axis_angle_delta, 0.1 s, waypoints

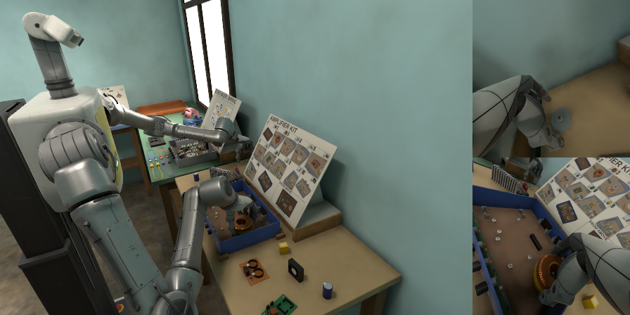R 464 -147 57, 0 0 -100, 87 50 0, 70, tips 11 7 134, 25 91 135, 6 95 135, -12 91 131. L 708 344 41, 0 0 -100, -97 -26 0, 51, tips 11 -5 134, 17 -97 135, 6 -47 80, -11 -43 72. Base. Camera 214 -849 684, 31 84 -44, 92 -38 -8

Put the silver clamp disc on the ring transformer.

right position: -0.1 0.0 -2.1; rotation: -0.03 -0.97 0.25 0.6; gripper: 5.5; thumb: -0.1 4.0 -0.7; index: -0.2 -2.2 -0.3; middle: 0.0 -1.3 -0.2; ring: 0.1 -0.6 -0.1
left position: 0.0 0.0 0.0; gripper: 3.3; thumb: 0.4 -1.4 -1.1; index: 0.0 1.4 -1.1; middle: 0.0 0.0 0.0; ring: 0.0 0.0 0.0
